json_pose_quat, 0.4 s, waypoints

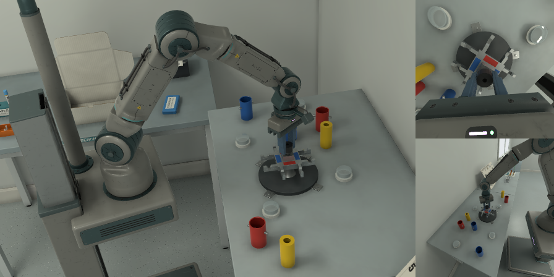R 533 -90 963, 0 -1 -100, -91 -43 1, 30. Base. Camera 31 -1281 1976, 17 78 -60, 95 -29 -11
{"arm": {"position": [0.533, -0.090, 0.963], "rotation": [0.007, 0.844, -0.536, 0.002], "gripper": 0.030}, "base": [0.000, 0.000, 0.000]}

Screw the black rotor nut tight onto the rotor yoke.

{"arm": {"position": [0.533, -0.089, 0.963], "rotation": [0.007, 0.500, -0.866, -0.001], "gripper": 0.001}}
